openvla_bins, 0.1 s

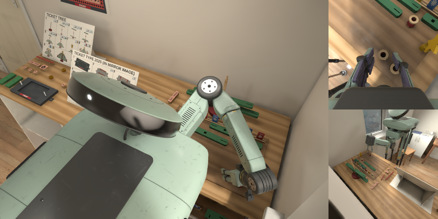R 279 263 1001, -12 15 98, 98 -16 14, 49. Base. Camera 986, 0 -69 -73

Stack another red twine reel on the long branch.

128 133 137 128 128 128 103 128 128 128
